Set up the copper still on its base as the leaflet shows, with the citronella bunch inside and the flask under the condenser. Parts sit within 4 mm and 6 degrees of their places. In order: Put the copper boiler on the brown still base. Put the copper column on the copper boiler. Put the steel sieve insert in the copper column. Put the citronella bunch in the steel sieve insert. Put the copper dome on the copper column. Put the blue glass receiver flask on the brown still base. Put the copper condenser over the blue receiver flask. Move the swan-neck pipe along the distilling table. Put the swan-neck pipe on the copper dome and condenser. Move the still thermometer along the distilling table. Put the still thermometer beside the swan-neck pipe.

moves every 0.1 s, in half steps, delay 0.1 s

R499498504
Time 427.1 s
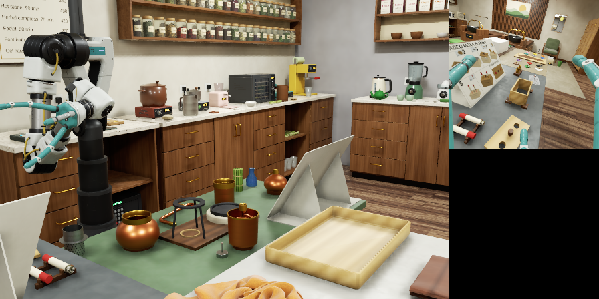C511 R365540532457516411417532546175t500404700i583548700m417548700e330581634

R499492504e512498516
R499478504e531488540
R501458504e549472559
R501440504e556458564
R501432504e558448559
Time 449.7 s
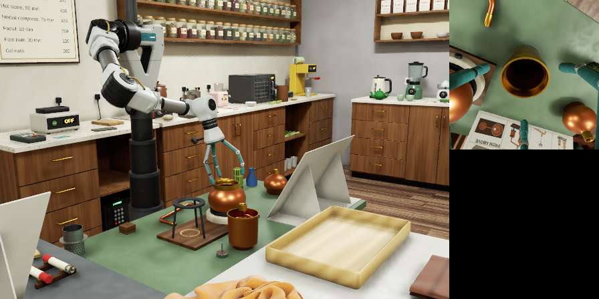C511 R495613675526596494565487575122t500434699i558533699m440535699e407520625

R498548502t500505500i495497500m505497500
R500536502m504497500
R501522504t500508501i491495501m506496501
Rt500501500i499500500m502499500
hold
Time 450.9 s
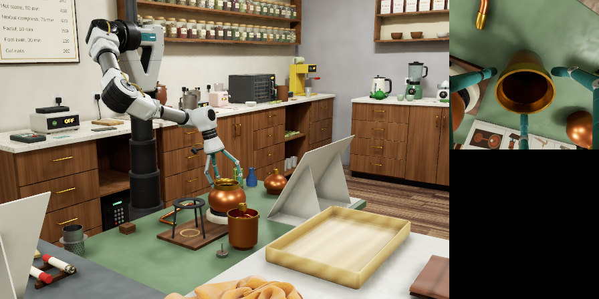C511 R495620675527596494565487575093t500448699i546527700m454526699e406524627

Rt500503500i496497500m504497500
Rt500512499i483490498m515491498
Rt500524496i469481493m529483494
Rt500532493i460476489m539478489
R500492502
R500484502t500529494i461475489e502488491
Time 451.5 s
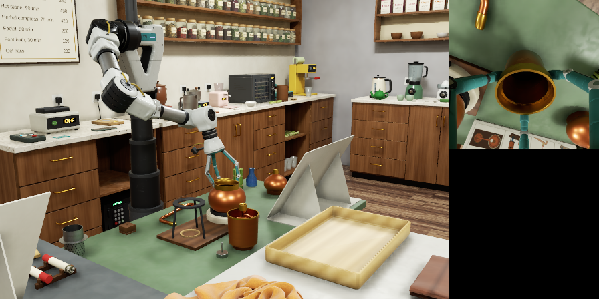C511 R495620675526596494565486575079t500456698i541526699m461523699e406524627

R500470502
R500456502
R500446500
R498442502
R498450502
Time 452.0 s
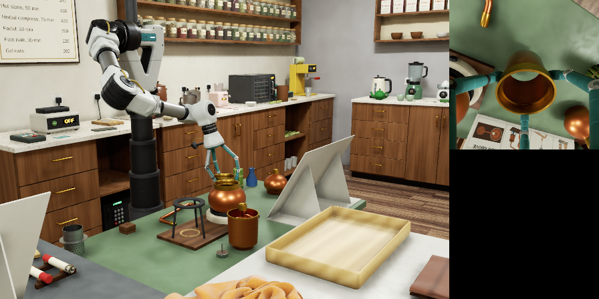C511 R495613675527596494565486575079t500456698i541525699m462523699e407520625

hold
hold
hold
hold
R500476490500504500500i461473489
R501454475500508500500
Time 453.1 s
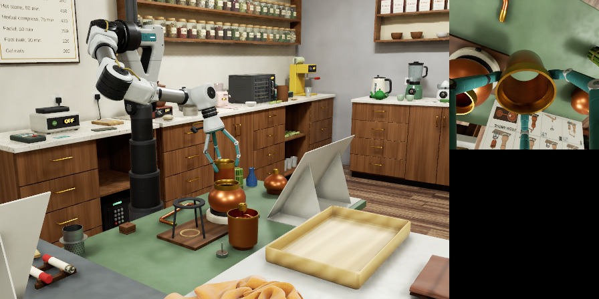C511 R495594664526596492573486567079t500456698i542525699m462523699e403509617

R505406407502526502500e469442468
R504428395502528500500e463450471
R504452385502528500500
R504482383500526500500
R505502387500524500500
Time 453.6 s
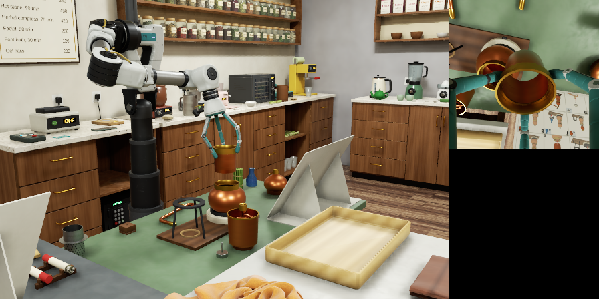C511 R496579644524596488584485552079t500456698i542525699m462523699e397500612

R502516405500520500500
R503516428500514500500
R501510455
R500502480498504498500
hold
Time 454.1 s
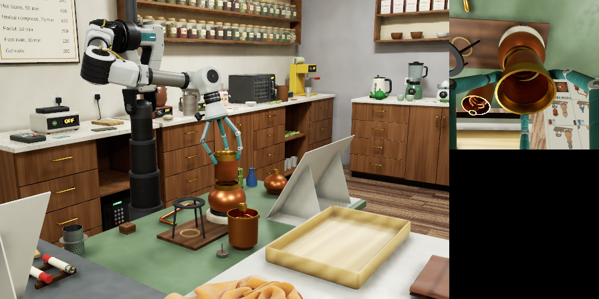C511 R497582627522597487589485543079t500456698i542525699m462523699e394500611

hold
R500496502
hold
R501500504
R499506504500502500500
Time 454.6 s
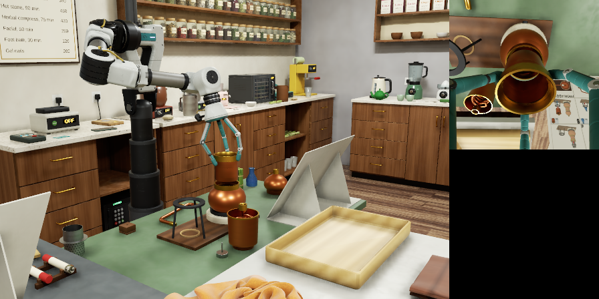C511 R497582626523596486589485542079t500456698i542525699m462523699e394500611

R499512504
R498516502
R500518502502500500500
R498518502
R499516504
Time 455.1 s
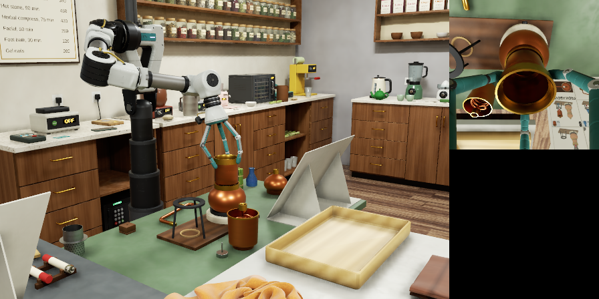C511 R497586626523596486590485541079t500456698i542525699m462523699e394502612

R499516504
R501512504
R500508502
hold
hold
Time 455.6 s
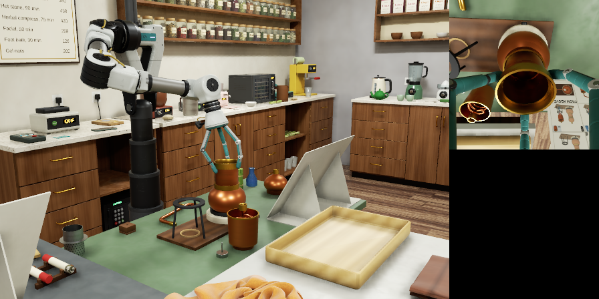C511 R497589626523596486590485542079t500456698i542525699m462523699e394503612

hold
Rt500514498i480486496m519488496
Rt500499500i500500501m500500501
R498496502i501500500m499500500
R498490502t500499500i501501500m499501500
R500470502t500499500i501501500m499501500
R498444500500502500500t500498500i501501500m498501500e496470489
R484420493500504500500t500491501i507504500m492504500
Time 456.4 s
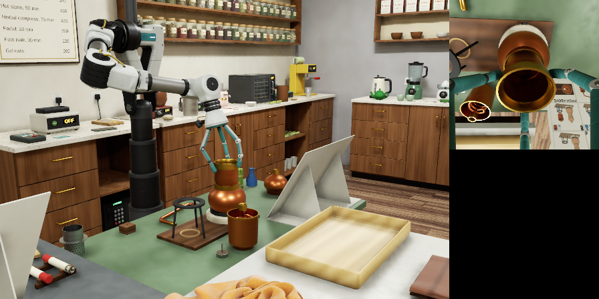C511 R497586626523596487590485541089t500451698i546528700m458526700e394502612

R463410481502508502500t500486500i510505499m487506499
R431434464505514503500t500488501i510505499m490504500
R401464447505520503500t500496500i504502499m496502500
R384488437505524503500i498498500
R375502432505526503500t500502500i496497500
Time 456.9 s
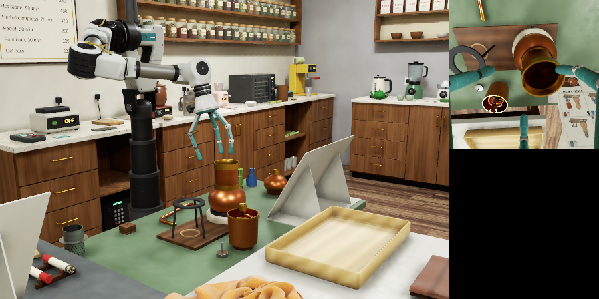C511 R483575618521597486594485532111t500439699i555532699m448531699e380494608

R375512431507528505500e383474498
R375520432505528505500m500499500e388474503
R377528432505528505500e393474508
R380536434503526503500
R380542434503526503500
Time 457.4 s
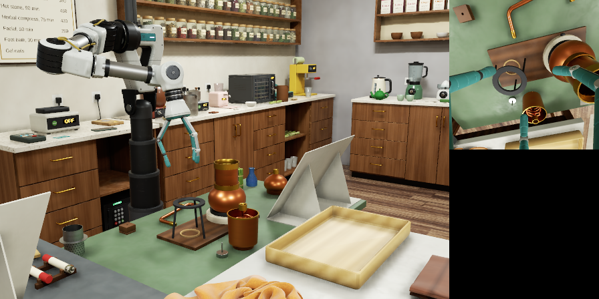C511 R458579603516598487598486513108t500440699i553530699m448530699e357490608

R380546436503526503500
R380546436503528503500
R380546436503528503500
R382546433503528503500
R382546433503526503500
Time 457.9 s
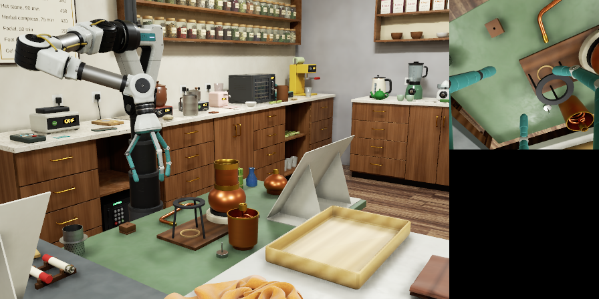C511 R434589589511598487599488494108t500440699i553530699m448530699e341486612

R382546433503526503500
R380546434503528503500
R380546434503528503500
R380546436503528503500
R382546435503526503500
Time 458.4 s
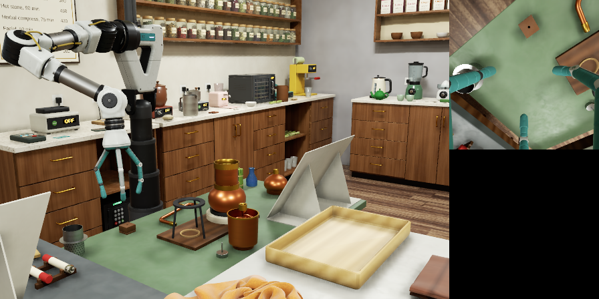C511 R410599575506599488596491475108t500440699i553530699m448530699e331483616

R382544435503526503500
R384544437503526503500
R391540439503524503500
R407534448501522504500
R428526460501516504500
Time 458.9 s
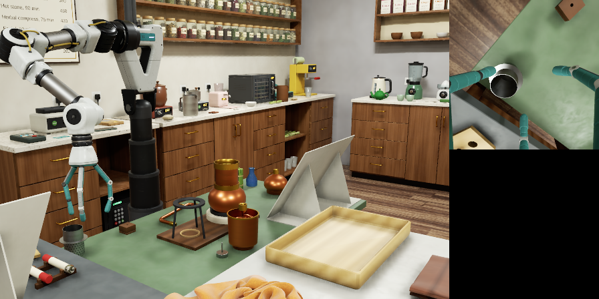C511 R387609562502599490591494458108t500440699i553530699m448530699e328482618

R454514477500510502500
R478506490
hold
hold
hold
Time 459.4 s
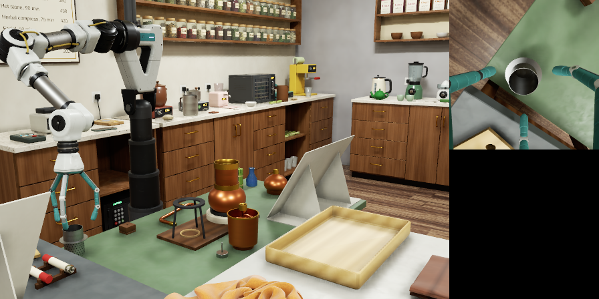C511 R381611559501599490589495454108t500440699i553530699m448530699e327483618

hold
hold
hold
R501496504
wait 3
R499514504t500506500i494497500m505497500
R497530505498500500500t500512500i489494500m510494500e520514490
R497538505t500512500i489494500m511494500
R498532502t500512500i489494500m511494500
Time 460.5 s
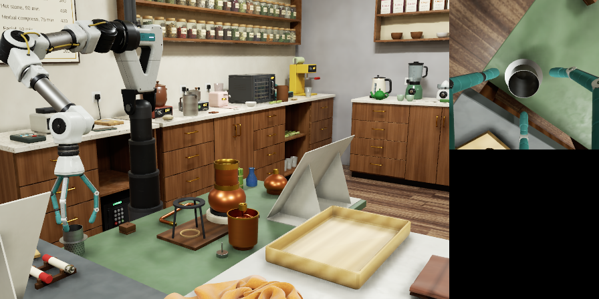C511 R381615559501599489589495454087t500451699i543525699m456525699e329484617

R501520504t500504500i495497500m505498500
Rt500514498i483490498m517490498
Rt500502500i498499500m503499500
Rt500510499i489494499m511493499
Rt500495501i506504501m494503501
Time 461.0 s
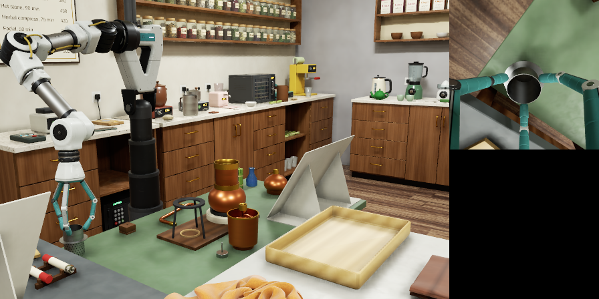C511 R381618559500599489589495454061t500462699i532518699m469518699e331485617

hold
Rt500502501i501501501m499501501
Rt500511500i500500501m500500501
Rt500512500i501500500m500501500
Rt500503499i493496499m507496499
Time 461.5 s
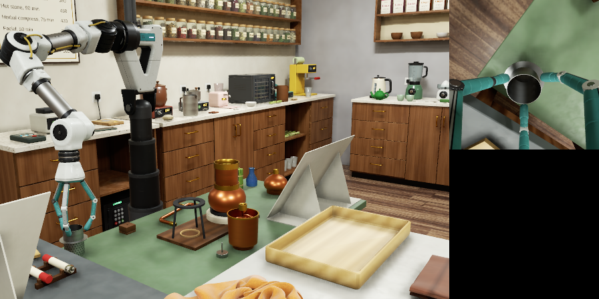C511 R381618559500599489589495454059t500469699i533519700m467519700e331485617

Rt500510497i481489495m520489495
Rt500517495i471483492m529483492
R499494504t500519495i472485492m528485492
R499486504
R499474504
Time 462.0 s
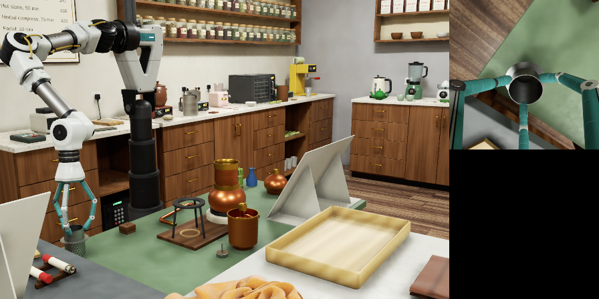C511 R381618559500599489589495454052t500470698i530517699m471516699e330485617

R500458502i473485492
R500448502
R501442504
R499446504
R499460504
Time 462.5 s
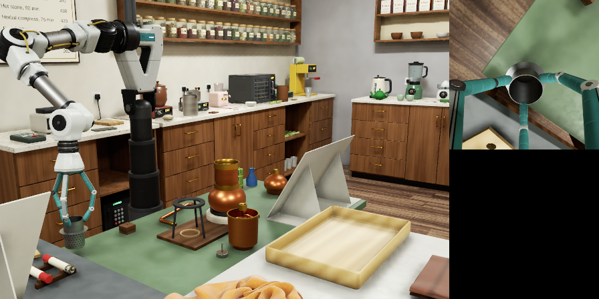C511 R381609559500599489589494454052t500471698i530517699m471516699e326481618

hold
hold
hold
R503492505
R519482514500496500500
R540470526500490500500
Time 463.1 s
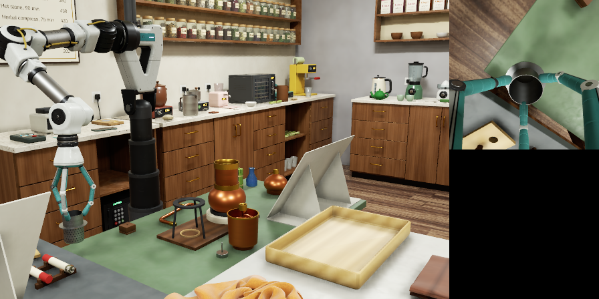C511 R381606559500599489589495454052t500470698i530517699m471516699e325480619

R566454541500484500500
R585442552500480500500
R596434559500476500500
R602432564500474500500
R606430565500472500500
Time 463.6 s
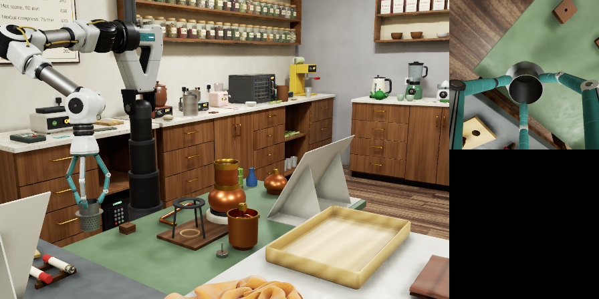C511 R396597567502599489594495465052t500471698i530517699m471516699e326479618

R606430565500472500500
R606428565500472500500i473484492
R606428565502474500500
R606428565502474502500
R608428565502474500500e552510477
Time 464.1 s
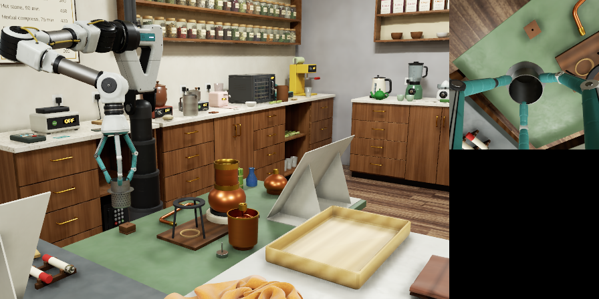C511 R417583580504599490599495484052t500470698i530516699m471516699e333481615

R606428565500472502500e558508475
R606426563500472500500e566502474
R606428565500472500500
R606428565502474500500
R606428565502474500500
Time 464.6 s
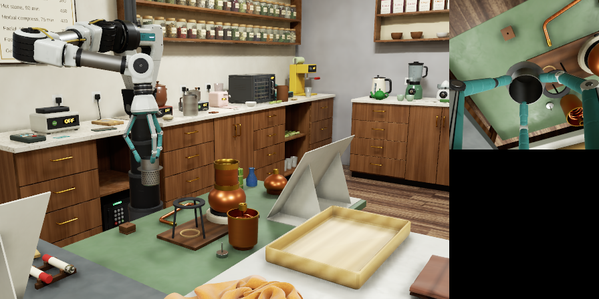C511 R439569593505599491600495503052t500470698i530516699m471516699e347483610

R608430565502474500500
R610436567500472500500
R611444568500472500500
R615456572500472500500
R618472573500472500500
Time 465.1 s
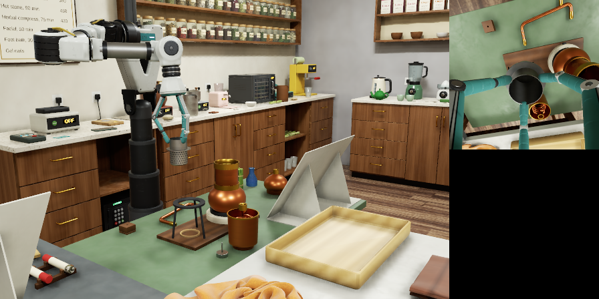C511 R461557606506600493598495522052t500470698i530516699m471516699e367484606

R620488573500470498500e615508500
R618504573500472498500e614510506
R613516570500472498500
R604522566500476498500
R587520555500480498500
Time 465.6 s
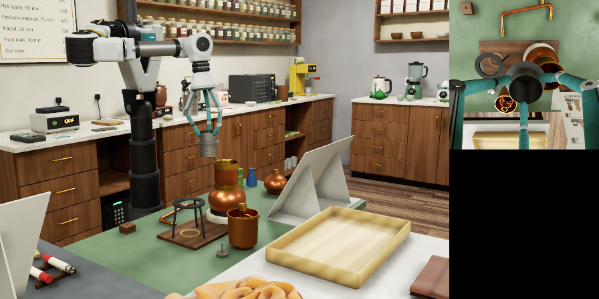C511 R485557620508600495591495540052t500470698i530516699m471516699e391486607

R569518545500484498500
R543510530
hold
hold
hold
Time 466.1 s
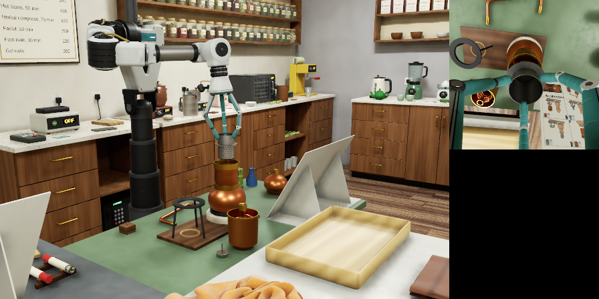C511 R496560627509600495587495548052t500470698i530516699m471516699e400489610

hold
R500502502500498498500
R500510502
R500518502
R498524502500498500500
R498532502
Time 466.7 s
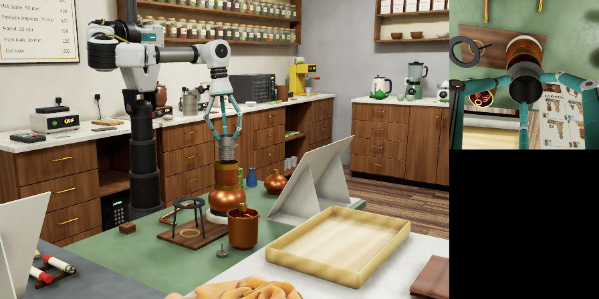C511 R496563627510599495587494549052t500470698i530516699m471516699e400490610

R498542502
R500552502
R499556504
R501550504
R499538504
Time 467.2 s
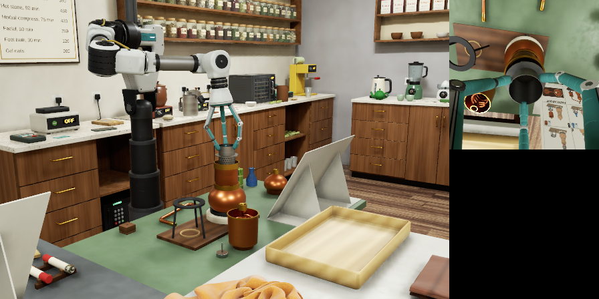C511 R496572627509599495587494550052t500470698i530516699m471516699e400495611

R499530504
R500522502e500506502
R500520502e500504502
R501518504
R499512504
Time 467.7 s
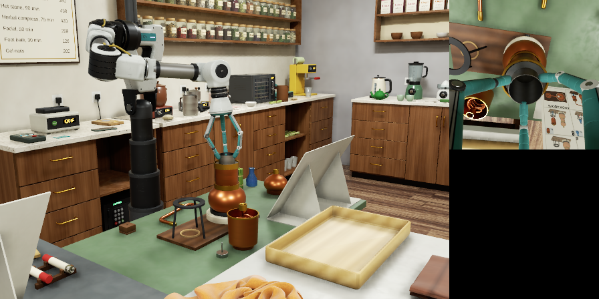C511 R496579627509599495587494550052t500470698i530516699m471516699e400497612

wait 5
R498500502
hold
hold
Rt500509498i486492497m514492497
R498498502t500499500i500499500m500499500
R498496502i501500500m499500500
R499490504t500498500i501501500m499501500
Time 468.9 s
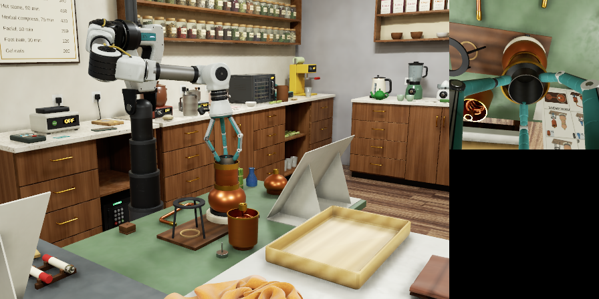C511 R496580627510599495587494550055t500469698i532517699m469517699e400497612

R499468504t500498500i501501500m499501500
R501446514500498500500t500497500i502501500m498501500
R508442549500490500500t500492501i505503500m494503500
R513456589498482502500t500492501m495503500
R520480623498476502500i502502500
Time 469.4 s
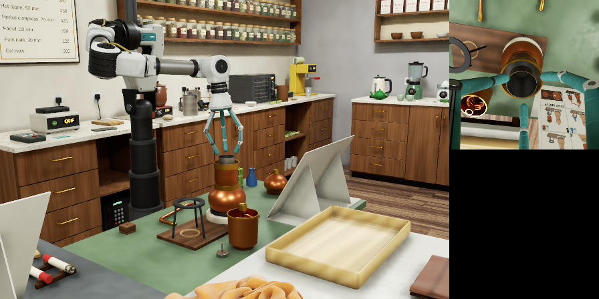C511 R497572633510599496584494553068t500461699i536520699m464520699e402495612

R521502639498474502500e560510522
R523524644500472502500t500499500
R521540645500472502500
R520552641500472502500
R519560639500472502500
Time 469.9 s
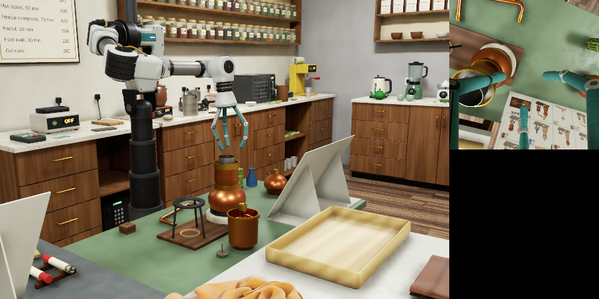C511 R501577660509600497573496568070t500459699i536521699m464521699e415499618

R521564637500472502500
R521568637500472500500
R520568635500470500500
R519568635500472500500e561542567
R519566635500472500500e562538573
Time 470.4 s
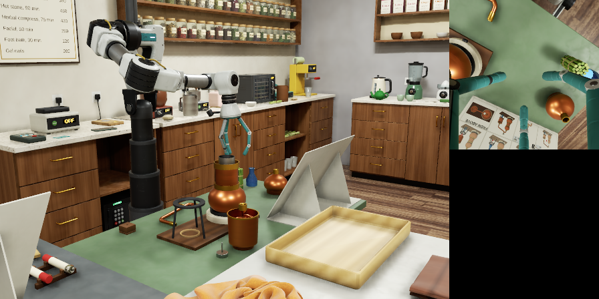C511 R505591687508600499558497582070t500459699i536521699m464521699e429509631

R519566635500472500500
R520564631502472500500
R518562623500474500500
R514552605500478500500
R512540585500482500500
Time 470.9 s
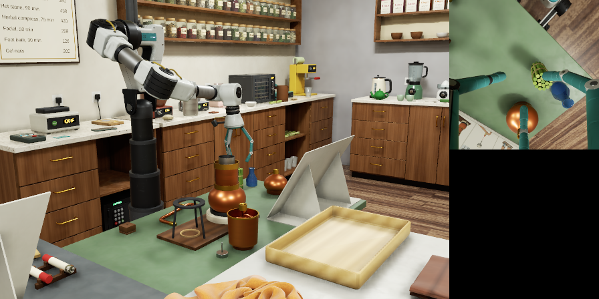C511 R509604713507600500542497591070t500459699i536521699m464521699e441517648

R507524554
hold
hold
R499500504
hold
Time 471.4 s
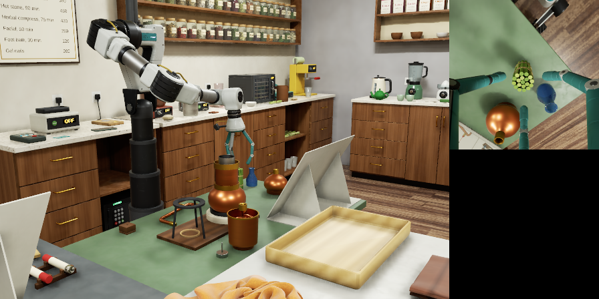C511 R510607719507600501537497593070t500459699i536521699m464521699e443519653

hold
R498516500t500505500i496498500m504498500
R498530498500502500500
R498538498t500505500i496498500m504498500
R500532498500502500500t500504500i496498500m504498500
R500520502t500502500i498499500
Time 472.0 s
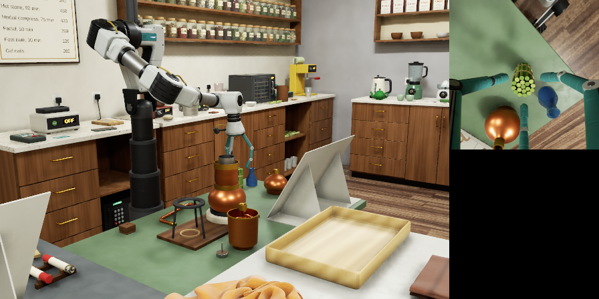C511 R509613719507600501538497592060t500465699i532518699m468518700e442521654

R500510502t500508498i490494498m511494498
Rt500501500i499499500m502499500
Rt500508499i490494498m510494498
Rt500497501i503502501m496502501
Ri503502501
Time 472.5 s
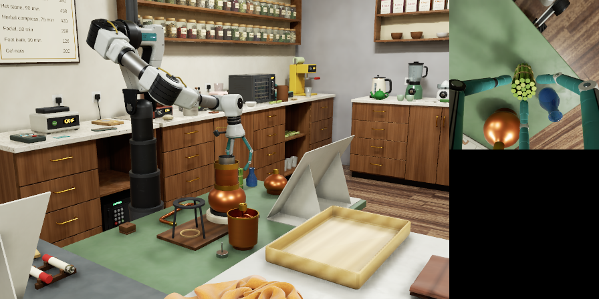C511 R509614719507600501538496592042t500471699i524514698m477513698e442522654

Rt500502501i499500502m498501501
Rt500511501i491495501m500500501
Rt500511500i490494500m500501500
Rt500503499i495497499m507496499
Rt500508496i488492495m516490495
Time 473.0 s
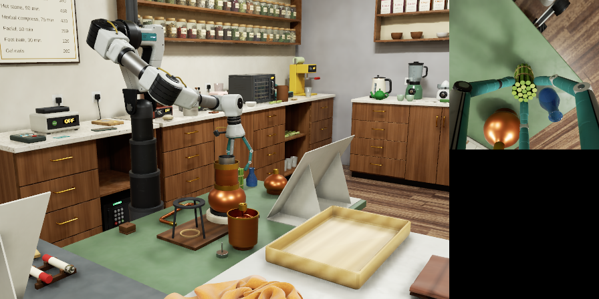C511 R509614719507600501539496592040t500476700i521513700m473516700e442522654

Rt500515494i480487491m524486492
R499494504t500513496i483490494m517490495
R499484504t500514496i482490494m518490495
R499470504t500515496i480488493m520488494
R500458502t500517495i477486491m523487492
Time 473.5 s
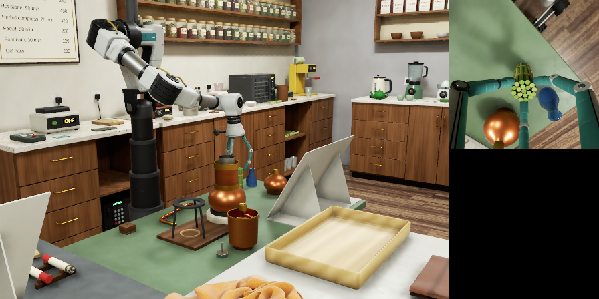C511 R509612719507600501539496592037t500476698i521512699m476514699e442521654

R500450502t500518494i476485490m525486491e509474484
R500446502
R500454502
R498470502
hold
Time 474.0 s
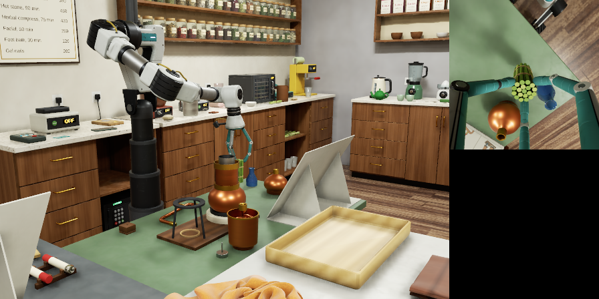C511 R509604719507600501539496592037t500477698i521512699m476514699e443517651

hold
hold
hold
R497482484500504500500t500517495m524485491
R494462462500508500500
R491438437502514500500
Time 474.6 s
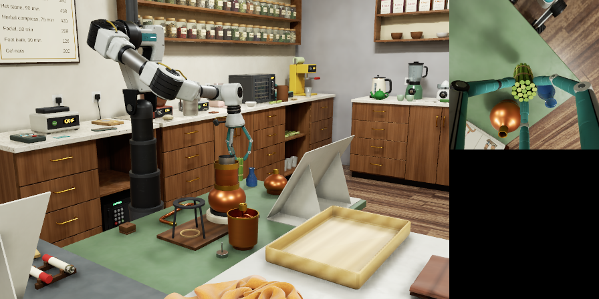C511 R509601716507600501540496592037t500477698i521511699m476514699e443516649

R487424419502518500500
R486412407502522500500
R483408401500522502500
R483404399500524502500i477484490m524485492
R483404399500524502500
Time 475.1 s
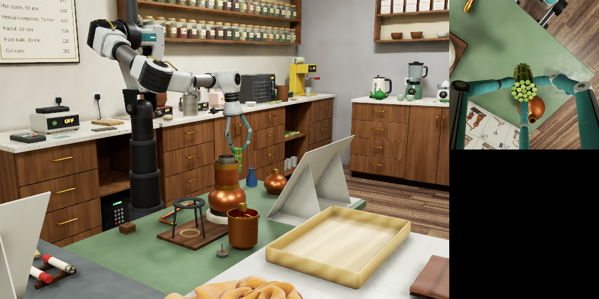C511 R506584698508600501553495585037t500477698i521511699m476514699e434507634

R484404397500524500500e449442435
R485404399500522500500e448440437
R484402397500522500500
R483404399500522502500
R485404399502524502500
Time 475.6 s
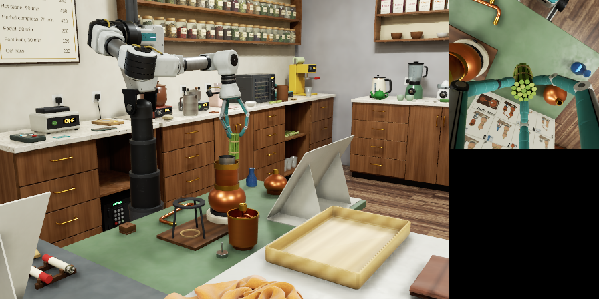C511 R503565676508600501566494575037t500476698i521511699m477514699e424496622

R484404397502524502500t501518495m523484492
R483412393500524500500
R482424385500526500500
R480446379500526500500
R479468372500526500500
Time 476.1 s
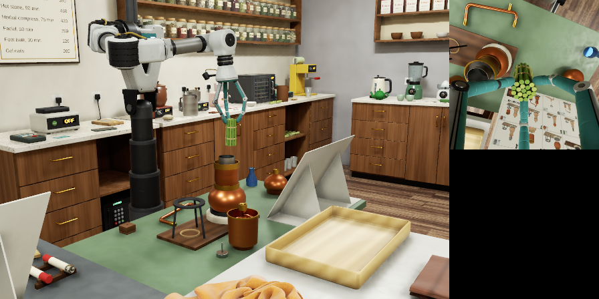C511 R500549654508600500578493563037t500476698i521510699m477513699e412487614

R479494374500526500500e437484474
R481514381500524500500e441498480
R483524401500520500500e452502486
R486526425500514500500
R492516455
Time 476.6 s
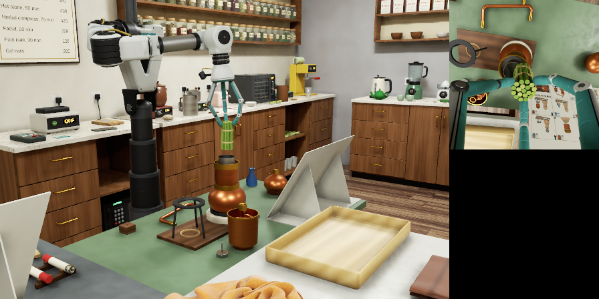C511 R497551630508600500586493550037t500476698i521510699m477513699e402486610

R496508480498504500500
hold
hold
hold
R499504504497502497500t501518495m522484492
R497510505497502495500
